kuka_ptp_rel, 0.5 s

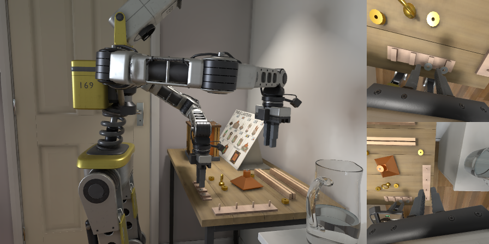R joints 86 26 -87 74 -94 90 25, 535 -137 1015, 0 0 -100, 38 -92 0, 16. L joints 58 16 -96 99 -123 82 96, 327 2 825, 0 0 -100, 15 -99 0, 33. Torso joints 489. Base. Camera 219 -959 1199, 4 99 -14, 100 -4 2

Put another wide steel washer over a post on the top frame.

L: PTP_REL {A1 -1.64, A2 -0.75, A3 -1.00, A4 -2.95, A5 -1.48, A6 -2.15, A7 -1.02}
